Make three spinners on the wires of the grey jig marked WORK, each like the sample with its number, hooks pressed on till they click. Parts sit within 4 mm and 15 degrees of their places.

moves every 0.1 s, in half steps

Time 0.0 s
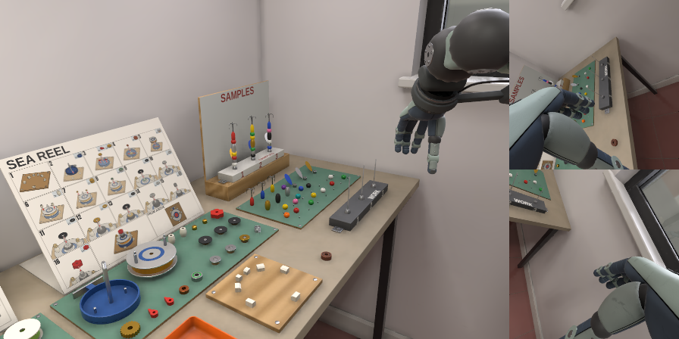C521 R662548427501600499504501600081t513490603i518589604m503590605r489590602e699520350 L571556405500600500496500400080t513510603i518411604m503411605r489410602e619512346

R502498498 L502498498
R502496498 L502494498
R502486498e500486502 L502484498e498486502
R502472496e502470502 L502472498e500472502
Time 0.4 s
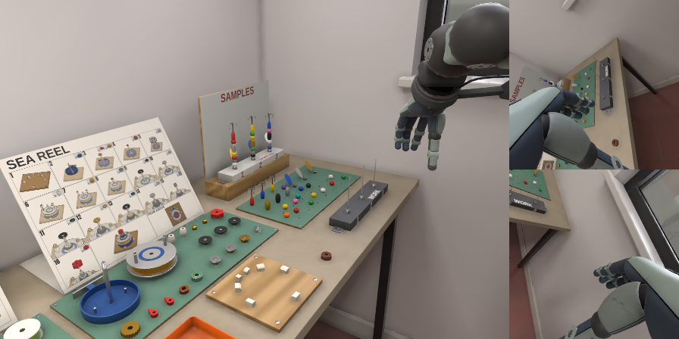C521 R662546427501600499504501600081t513490603i518589604m503590605r489590602e699519350 L571554405501600500496500400080t513510603i518411604m503411605r489410602e619511345

R504458496e500462502 L504460498e500462502
R504448498e492464500 L504448498e496458498
R502446498e488462501 L502446498e494458498
R502454498e494462502 L500452496e496458500
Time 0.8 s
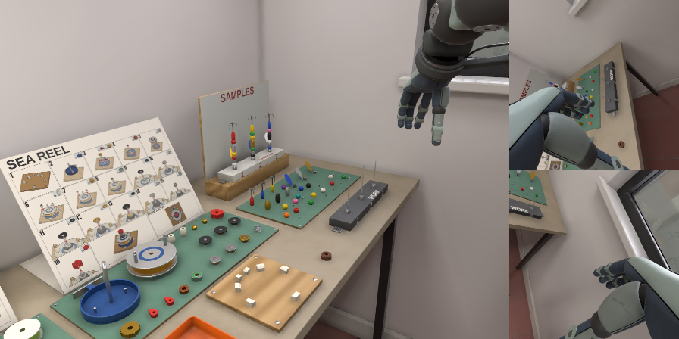C521 R662535427501600499504501600081t513490603i518589604m503590605r489590602e698511350 L571543405501600500496500400080t513510603i518411604m503411605r489410602e619502345

R502460498e500460502 L502458496e500460502
R504460498e500460502 L504458498e500460502
R504458498e500460502 L504458498e500460502
R502456498e498460502 L502456498e498458502
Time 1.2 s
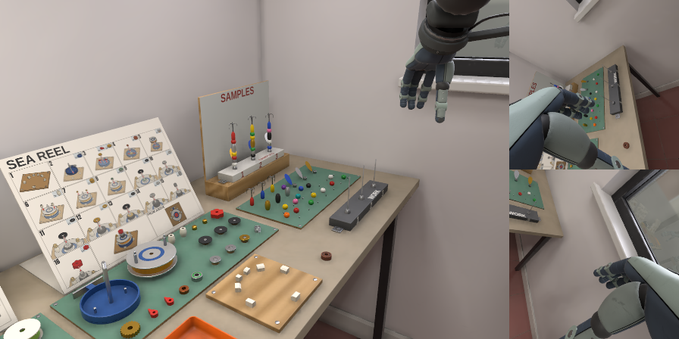C521 R662527427501600499504501600081t513490603i518589604m503590605r489590602e698502350 L571534405501600500496500400080t513510603i518411604m503411605r489410602e619493345

R502456496e496460502 L502456498e498458502
R502456496e498460502 L502456498e498458502
R502460498e500460502 L502458498e498460502
R502460498e500460502 L502458498e498460502
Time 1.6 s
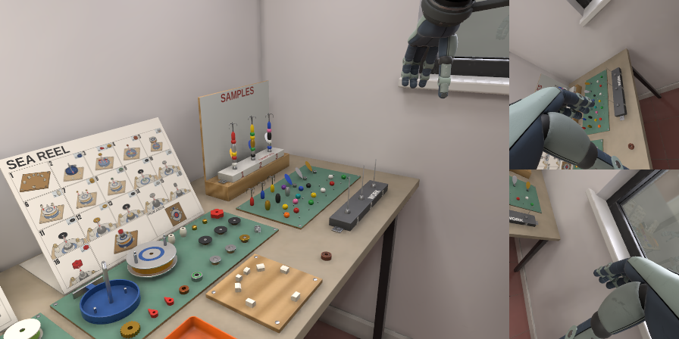C521 R662517427501600499504501600081t513490603i518589604m503590605r489590602e698493350 L571525405501600500496500400080t513510603i518411604m503411605r489410602e618484345

R504464498e504458504 L502464498e502460504
R504474498e510462505 L502476496e504466508
L504488496
hold
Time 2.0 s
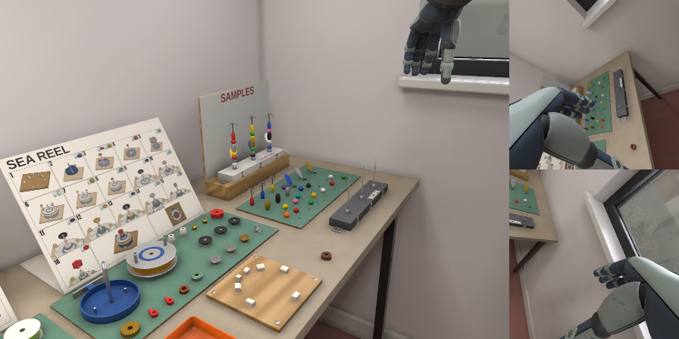C521 R662513427501600499504501600081t513490603i518589604m503590605r489590602e700485350 L571521405501600500496500400080t513510603i518411604m503411605r489410602e619477346

R502500496
hold
hold
hold
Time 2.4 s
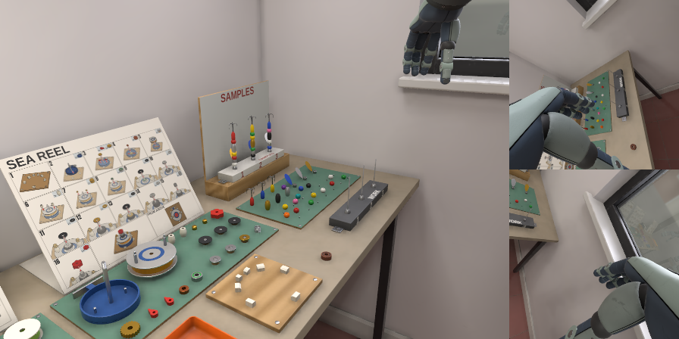C521 R662513427501600499504501600081t513490603i518589604m503590605r489590602e699485350 L571521405501600500496500400080t513510603i518411604m503411605r489410602e619477345

B503500505
B508501514
B514502524
L498502504 B520503533
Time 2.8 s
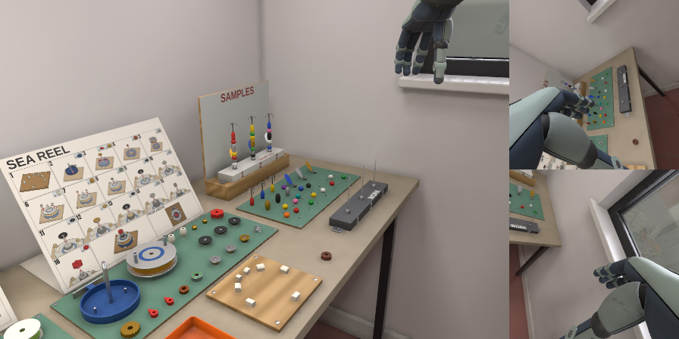C521 R656513430501600499499501600081t513490603i518589604m503590605r489590602e697485355 L566521403500600501501501400080t513510603i518411604m503411605r489410602e617477347

B526505542
B531506550
B535506558
B538507565
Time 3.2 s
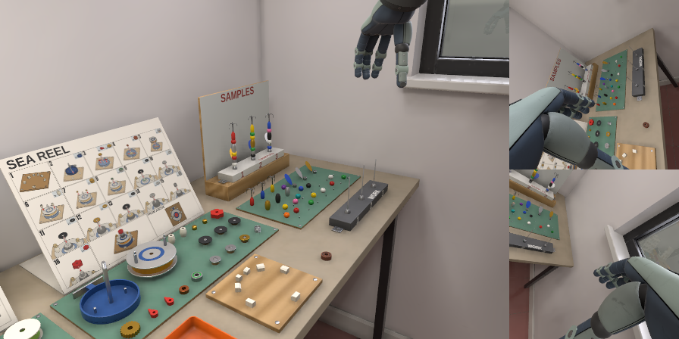C521 R634513441501600499483501598081t513490603i518589604m503590605r489590602e688485371 L549521400501600500517500401080t513510603i518411604m503411605r489410602e610477351

B541508570
B544509574
B546510578
B548510580
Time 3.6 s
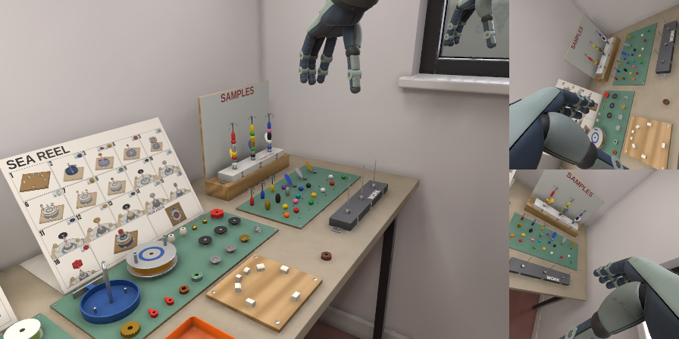C521 R600513448501600499461501592081t513490603i518589604m503590605r489590602e669485391 L527521389500600501539500408080t513510603i518411604m503411605r489410602e597477355

B549510581
R502498498 B547510580
B546510579
B545509576
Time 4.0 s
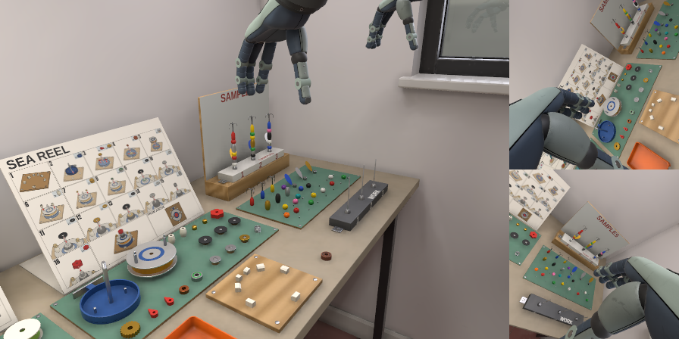C521 R564513447501600500440501580081t513490603i518589604m503590605r489590602e644485409 L507521372500600501560500420080t513510603i518411604m503411605r489410602e583477356

B543508572
B540508567
B536507561
B532506553
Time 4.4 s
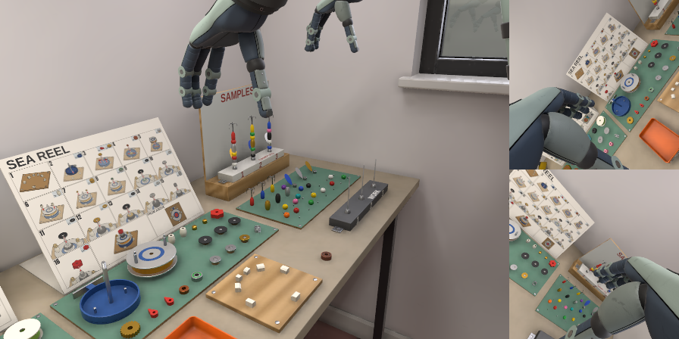C521 R535513440501600500425501566081t513490603i518589604m503590605r489590602e620485419 L494521356500600501575500433080t513510603i518411604m503411605r489410602e572477355

B527504545
B522503537
B516503528
L506496502 B511502518
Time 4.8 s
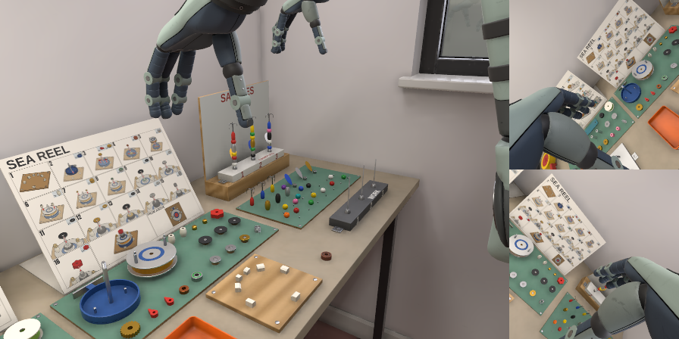C521 R521513434501600500419501558081t513490603i518589604m503590605r489590602e607485422 L489521346500600501581500441080t513510603i518411604m503411605r489410602e565477353

B505501508
hold
hold
hold
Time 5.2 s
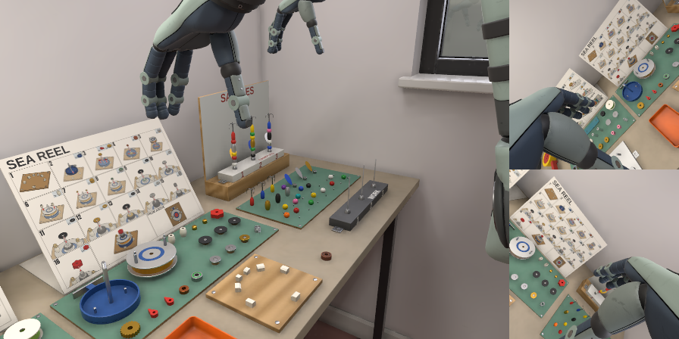C521 R520513433501600500418501558081t513490603i518589604m503590605r489590602e605485422 L489521345500600501581501442080t513510603i518411604m503411605r489410602e565477353

hold
hold
hold
hold
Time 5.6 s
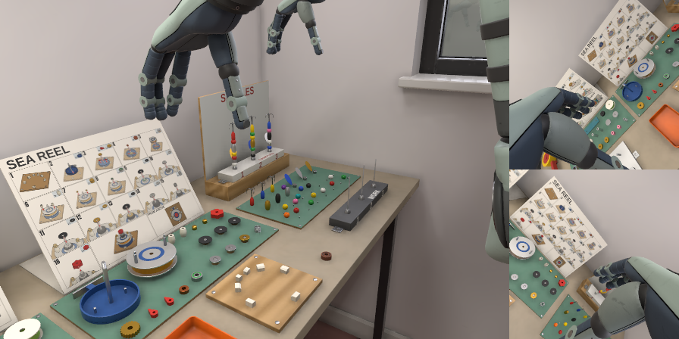C521 R519513434501600500418501558081t513490603i518589604m503590605r489590602e604485422 L488521345500600501581500442080t513510603i518411604m503411605r489410602e564477353

hold
hold
Ri499500500m500489500r500496501
Ri497500500m500467492r500476499
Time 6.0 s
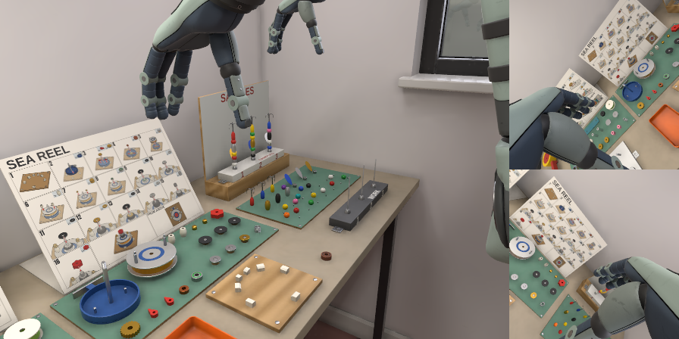C521 R520513434501600500418501558081t513490603i517589604m503584605r489588603e604485422 L488521345500600501581500442080t513510603i518411604m503411605r489410602e564477353

Ri496500500m501452473r501449481
Ri496500500m502459461r502449459
Rm502478465r503469458
Rr502491470
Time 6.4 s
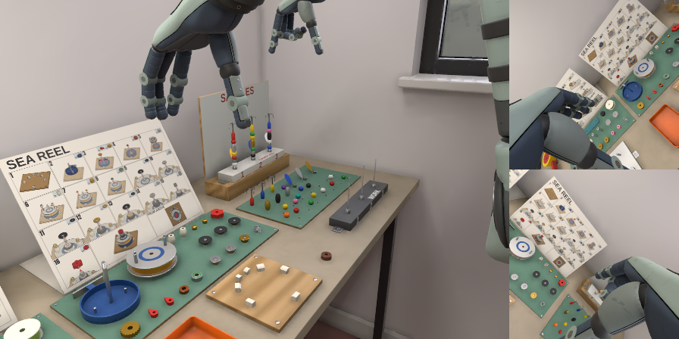C521 R520513434501600500418501558061t513490603i513588604m505537567r492534564e604485422 L488521345500600501581500442080t513510603i518411604m503411605r489410602e564477353

hold
Rr500500495
R504504506t500502501i500497501
R509512514500502502500t500506501i500494501 L500498500
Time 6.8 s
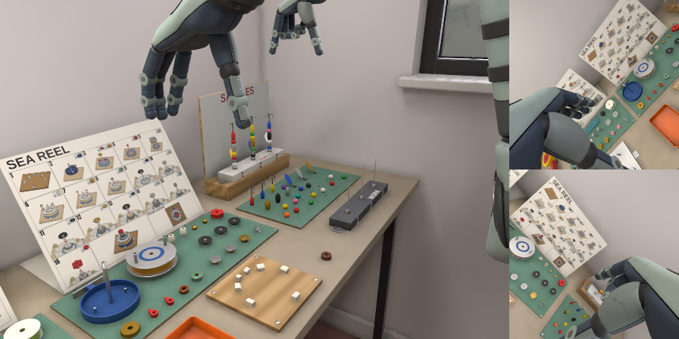C521 R520514434501600500419501558059t513490603i513586605m505537563r492534556e605485423 L488521345500600501581500442080t513510603i518411604m503411605r489410602e564477353

R516524529498506502500t500509501i500491501 L498500500e499498490
R522540545498512504500t500511501i500490500 L494500498e501498484
R529554559496516506500t500510501i500493499 L492500496e495500484
R536566570496520508500 L488500495
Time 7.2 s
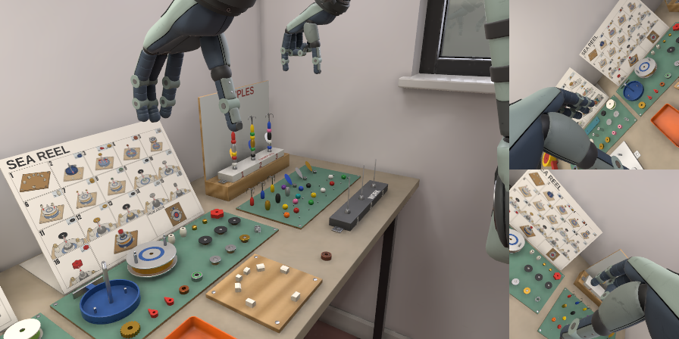C521 R524524444497600498425499566040t513503606i513573606m505536563r492534556e610483436 L486521344500600501581500442080t513510603i518411604m503411605r489410602e564477350

R536570576495526510500t500505499i500496499 L484500495
R536574578495530512500t500507499i500494500 L482500493
R538574576495532512500t500508499i500491500 L480500491
R538574574495532514500t500508500i500489500 L477502489
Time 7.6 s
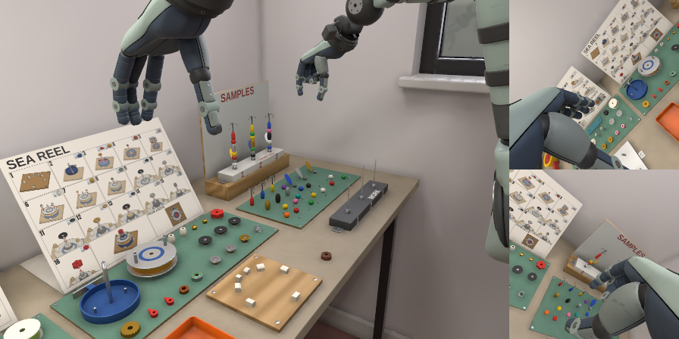C521 R532540461487599496441496581029t513510605i513566606m505536563r492534556e616484454 L481522343500600501581500442080t513510603i518411604m503411605r489410602e560477347

R536572572495532514500t500509500i500493500 L478502491
R536570572495534512500t500509500i500495500 L478502491
R536570572495534512500t500501499i500496499 L476502491
R536572572495534514500t500512497i501483496m500500498r500500498 L476502491
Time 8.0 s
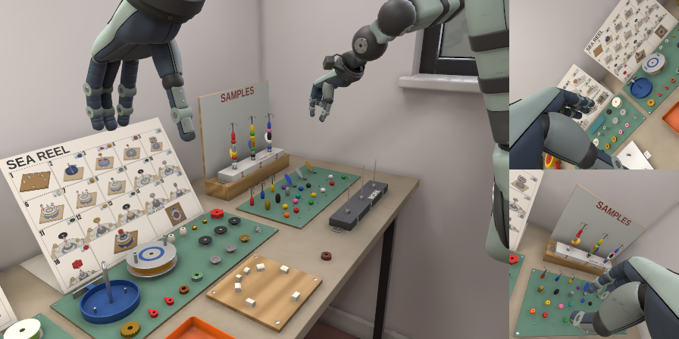C521 R538555477476597497464494593018t513517604i513559605m505536563r492534556e619489466 L475522341500600501581501442080t513510603i518411604m503411605r489410602e555479343

R536572572493534514500t500501500i500499500m500500499r500500499 L476502491
R536574572493534514500t500503500i500498500 L475502489
R536576572495532512500t499498501i499508501m500500501r500500501e499542550 L478500491
R536578572497530512500e501548550 L480500491
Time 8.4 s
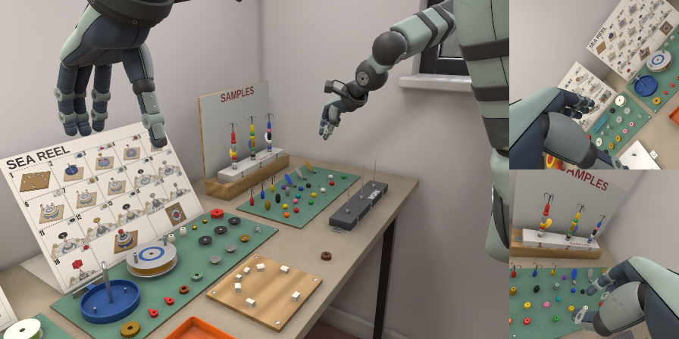C521 R545572492466594499488497599013t513521604i513556605m506536562r492534555e621497477 L469523339500600501582501442080t513510603i518411604m503411605r489410602e550481339

R536578572497528512500 L480502493
R534576570497526510500 L482502493
R531570560496520508500 L486500493
R527560549496514506500 L488500495
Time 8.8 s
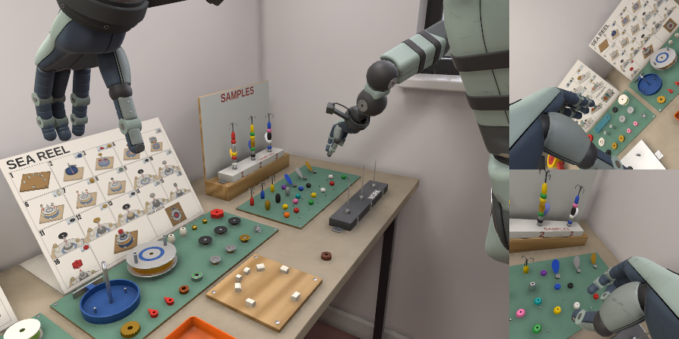C521 R552588507459591503506500600015t512520604i513559605m506536562r492534556e622507486 L465523337500600501581501442080t513510603i518411604m503411605r489410602e547483335

R520548537498510504500 L492498496
R513536523500506502500 L496500496
R509522512 L498500496498500500500
R502508504
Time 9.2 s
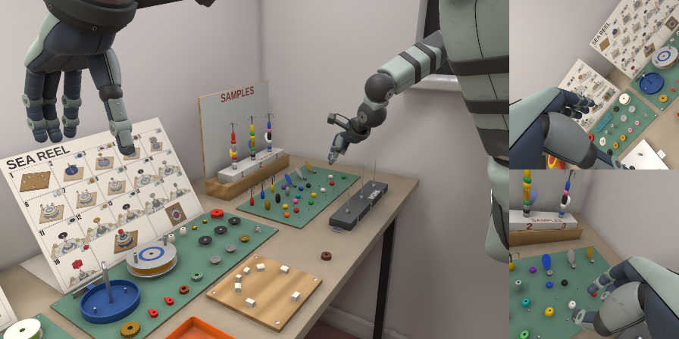C521 R554595511458591504510500600015t512520604i513559605m506536562r492534556e622512489 L463524337500600500582500442080t513510603i518411604m503411605r489410602e545484334

L504498500500500500500
hold
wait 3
R504498500 L504496500
L506496500
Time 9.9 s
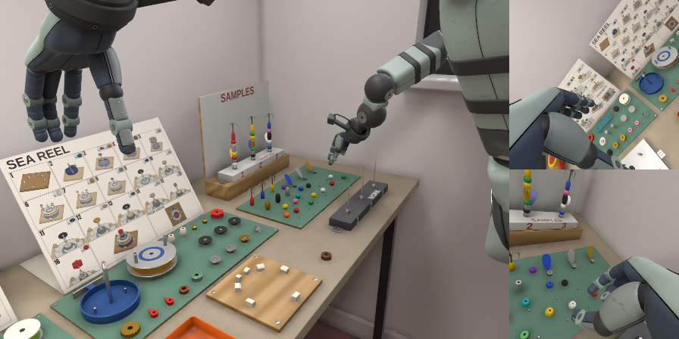C521 R554595511458591504509500600015t512520604i513559605m506536562r492534556e622512489 L463523337500600501582500442080t513510603i518411604m503411605r489410602e545484334

hold
hold
hold
R502508504500502500500
R501520510500506502500
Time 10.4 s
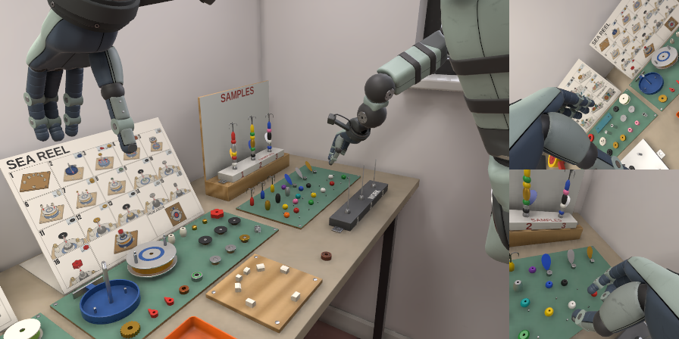C521 R554595512458591504510500600015t512520604i513559605m506536562r492534556e622512490 L464523337500600501582500442080t513510603i518411604m503411605r489410602e545484334

R499536518500514502500
R497548524500522500500
R497556526500528500500
R497558528500530500500
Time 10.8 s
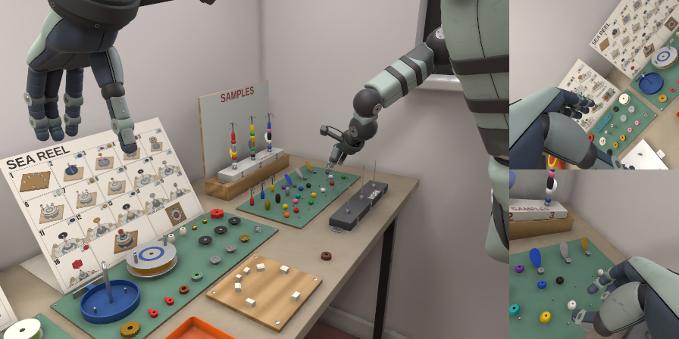C521 R553606517459591510525500597015t512520604i513559605m506536562r492534556e613518489 L464523337500600501582500442080t513510603i518411604m503411605r489410602e545484334

R498560530500530502500
R499562528500526502500 L504498500
R501558520500516500500
R501548514
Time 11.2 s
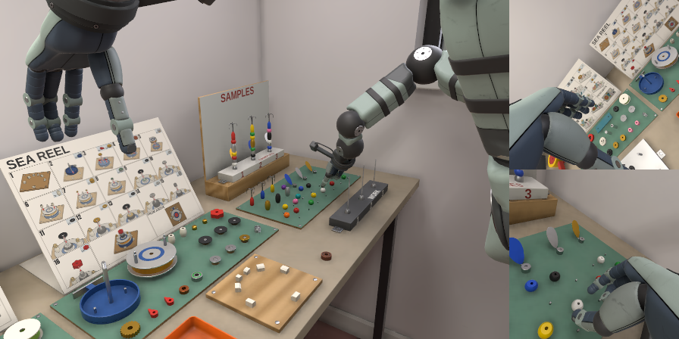C521 R552619523462591517542501591015t512520604i513559605m506536562r492534556e604529488 L464523337500600501582500442080t513510603i518411604m503411605r489410602e545484334

R502536506
R502524500
R502512500
hold
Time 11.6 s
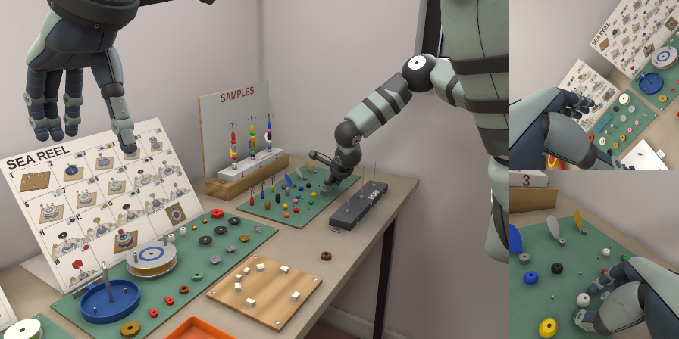C521 R552624523461591518542500591014t513521604i513559605m506536562r492534556e602533488 L464523337500600501582500442080t513510603i518411604m503411605r489410602e545484334

Ri500500501
hold
Rt500501500
R500504502t500504500i500497500
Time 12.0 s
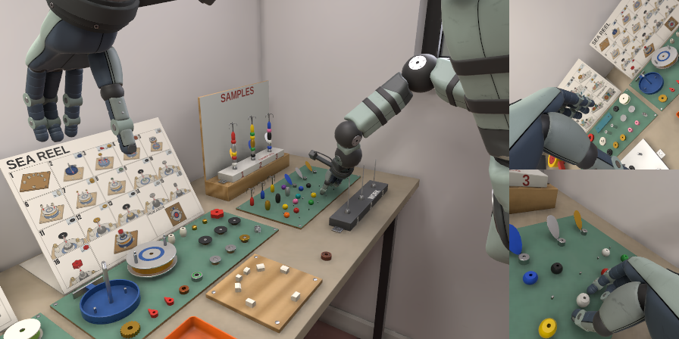C521 R552624523462591518542500591015t513520604i513558606m506536562r492534556e602533488 L464523337500600501582500442080t513510603i518411604m503411605r489410602e545484334

Ri500494500
R500504502t500504500
Rt500504500i501494500
Rt500503500i501493499
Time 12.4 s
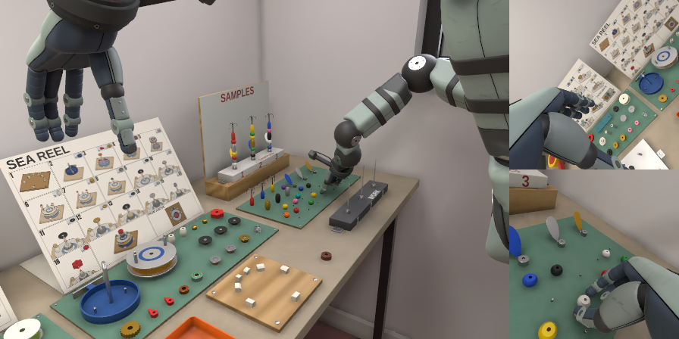C521 R552624524462591518542500591008t513525604i513554606m506536562r492534556e602533488 L464523337500600501582500442080t513510603i518411604m503411605r489410602e545484334

Rt500503500i501493499
Rt499503500i500493499
Rt499501500i500497499
Rt500505499i501493498m500500498r500500498
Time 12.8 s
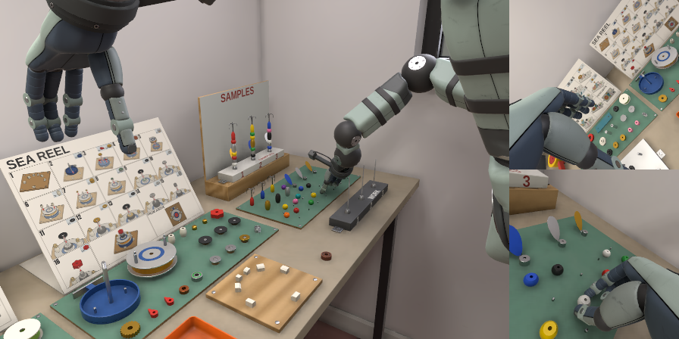C521 R552624524462591518542500591005t513526604i513551606m506536562r492534556e602533488 L464523337500600501582500442080t513510603i518411604m503411605r489410602e545484334

R502502498t500505498m500500497
R504490496t500507498i501492498r500500497e506498504
R505474488500498500500m500500497
R509458472500494500500t501505499i501495499m500500497r500500498
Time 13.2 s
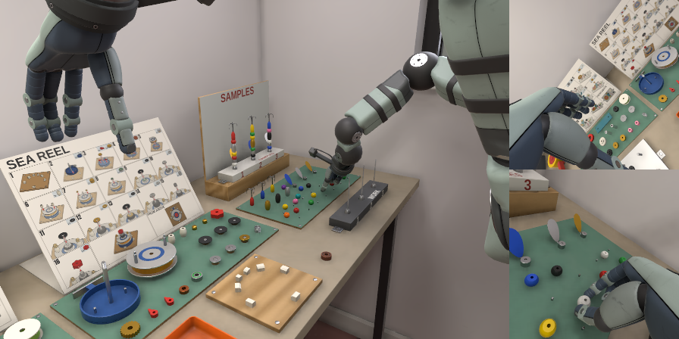C521 R552621522462591517541500591004t512526604i513550606m506537559r492534553e603531489 L463523337500600501582500442080t513510603i518411604m503411605r489410602e545484334

R513450451500490500500t501504499i501496499r500500498
R519442433500484500500m500500498r500501498
R520436425500480500500e519438485
R520434421500478500500e515426473
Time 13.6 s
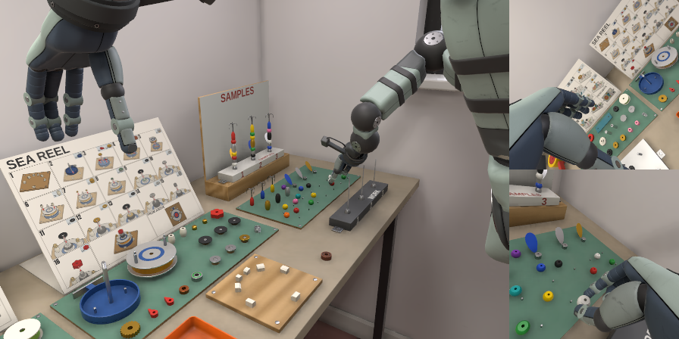C521 R556608507459591512529500596005t513526604i514550606m506537557r492535551e607520487 L464523337500600501582500442080t513510603i518411604m503411605r489410602e545484334

R520434421500476500500t500505499i500495498e512420459
R522436421500476500500t501506499i501494498e516426459
R520440423500480500500t501507499i501493498m500500499r500500499e520438463
R518446431500484500500t501508498i501493498e516440455
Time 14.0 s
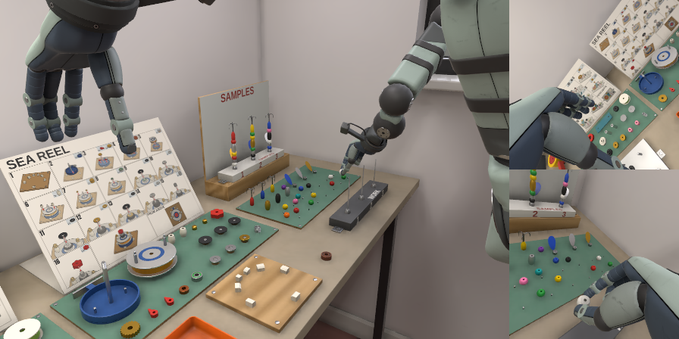C521 R560594490458590506513500599004t513526605i514550606m506537556r492535550e611504479 L464523337500600501582500442080t513510603i518411604m503411605r489410602e545484334

R515454441500488500500m500501498r500501498e511446451
R512468453e504462464
R510484465498496498500t501505499i501495499m500500499e499482478
R507504484t501504499m500499501r500499501
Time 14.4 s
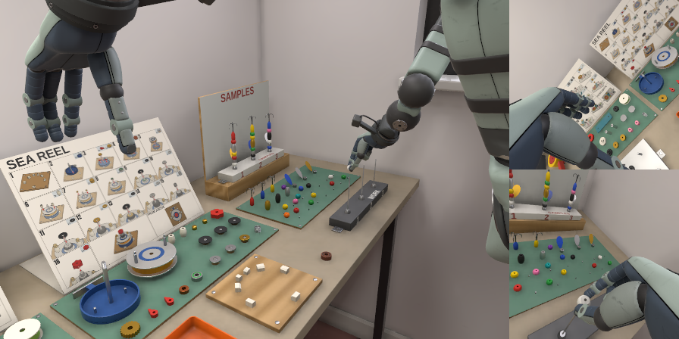C521 R562589481458591503508500600005t513527604i513550606m506537555r492536548e612495470 L464523337500600501582500442080t513510603i518411604m503411605r489410602e545484334

R504516496
R502514500m500500502r500499502
Rt500505499
hold
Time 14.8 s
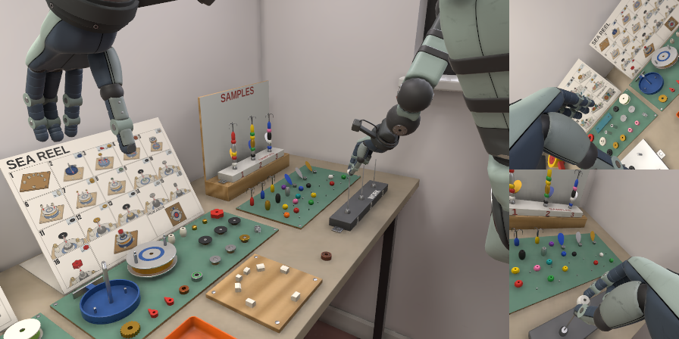C521 R562591481458591503508500600005t513526605i514550606m506537557r492535550e610496470 L464523337500600501582500442080t513510603i518411604m503411605r489410602e545484334

hold
R502502502
R502506502
R502508502
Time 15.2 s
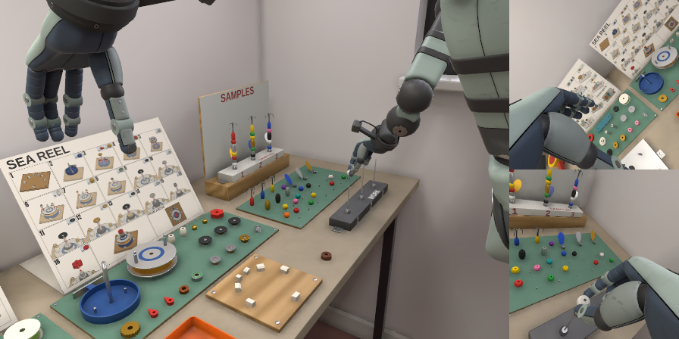C521 R562592481458591503508500600005t513526605i514550606m506537557r492535550e610497470 L464523337500600501582500442080t513510603i518411604m503411605r489410602e545484334

R502508500
R502508500
R504508500
R504510500
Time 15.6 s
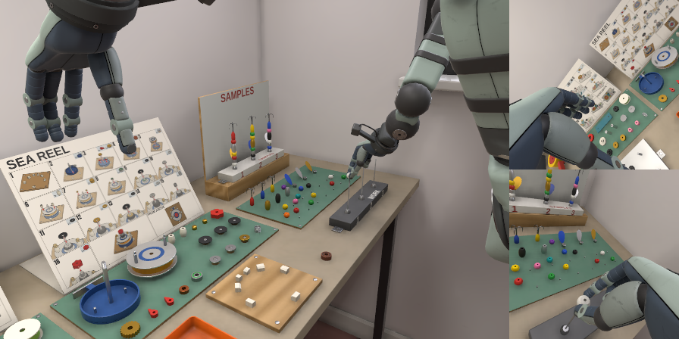C521 R562594481458591503508500600005t513526605i514550606m506537557r492535550e608498470 L464523337500600501582500442080t513510603i518411604m503411605r489410602e545484334

R502514500
R502522502
R502532500
R502540500
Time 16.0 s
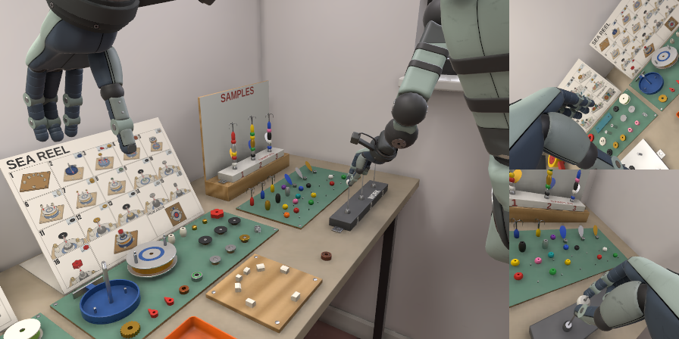C521 R562600481458591503508500600005t513526605i514550606m506537557r492535550e604501471 L464523337500600501582500442080t513510603i518411604m503411605r489410602e545484334

R504546500
R504548500
R502548500
R502544500
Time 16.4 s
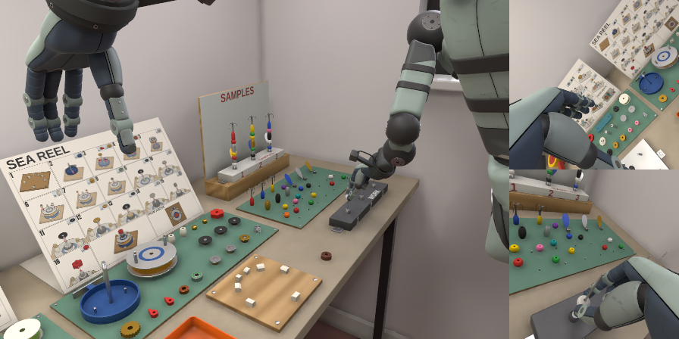C521 R562610481458591503508501600005t513526605i514550606m506537557r492535550e597509471 L464523337500600501582500442080t513510603i518411604m503411605r489410602e545484334

R502538502
R502528502t502505498i500495498
R504520500
hold
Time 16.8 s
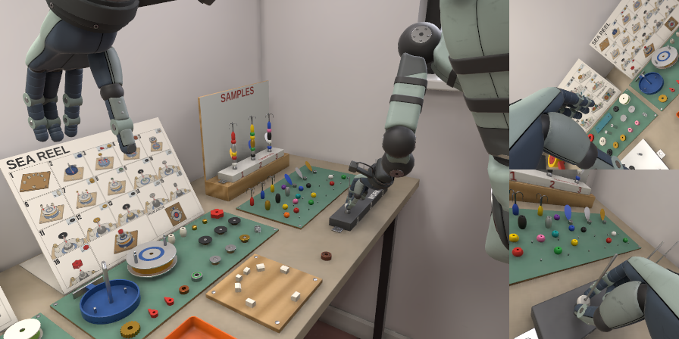C521 R562616481458591503508501600005t514526604i513550606m506537557r492535550e592515471 L464523337500600501582500442080t513510603i518411604m503411605r489410602e545484334

hold
hold
R502502500t500502500i500498500
Rt499500500i500499500e500510506
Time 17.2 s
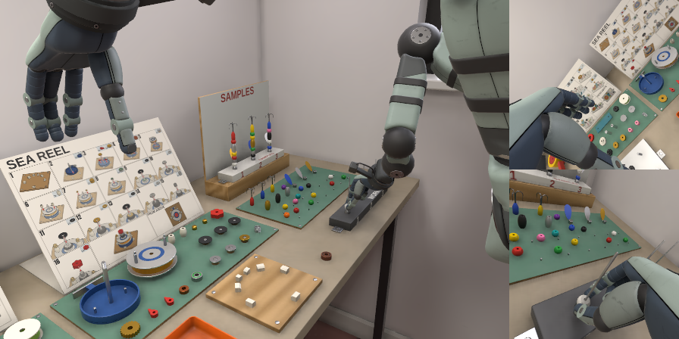C521 R562616481458591503508500600006t514526604i513551606m506537557r492535550e592515471 L464523337500600501582500442080t513510603i518411604m503411605r489410602e545484334

R502502500t500499500i500501500
R502498500
R504486500t500499500i500501500
R504470500i500502500
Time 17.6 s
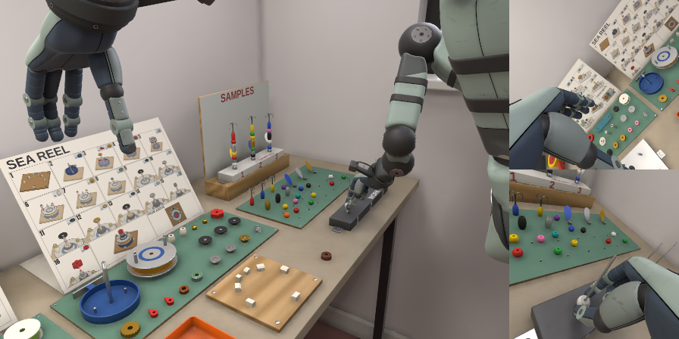C521 R562615481458591503508500600007t514525604i513552606m506537557r492535550e593515472 L464523337500600501582500442080t513510603i518411604m503411605r489410602e545484334

R502448500t500495500i499505500
R502428500t500494500i500507500m500500502r500499502
R504412504t499496500r500499504
R503406512t499499500
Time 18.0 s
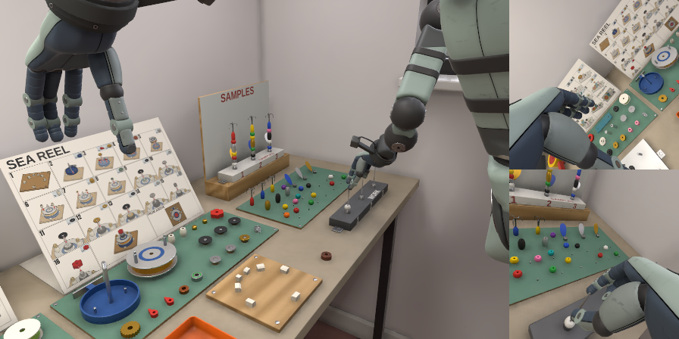C521 R562598482458591503508500600015t513520604i513558606m506537559r492534553e603503471 L464523337500600501582500442080t513510603i518411604m503411605r489410602e545484334

R499420528m500500502r500500503
R497440548e572482530
R492464575m499499503
R491484593
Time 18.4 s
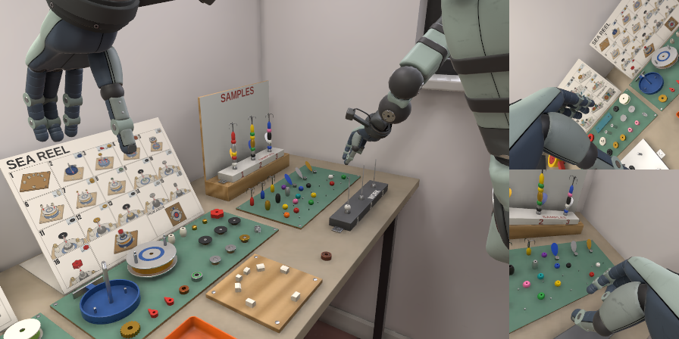C521 R560587494458591503508501600015t513520604i513559606m505537561r492534555e619497477 L464523337500600501582500442080t513510603i518411604m503411605r489410602e545484334

R489504601m500500502
R489520605m500500501
R489530603
R491536599
